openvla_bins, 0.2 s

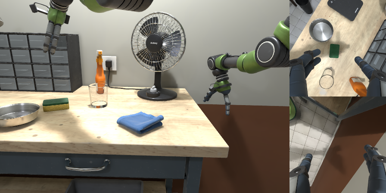R 392 49 1014, -7 87 49, -50 -46 73, 126, tips 0 -75 146, 12 74 147, -12 74 147. L -357 -186 697, -33 91 23, -40 -36 84, 86, tips 0 52 145, 12 -51 147, -12 -51 147. Camera 1180, 2 -96 -29

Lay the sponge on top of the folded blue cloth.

128 142 132 128 128 128 255 128 128 128 128 128 128 128 128 128 128 142 132 128 128 128 174 128 128 128 128 128 128 128 128 128
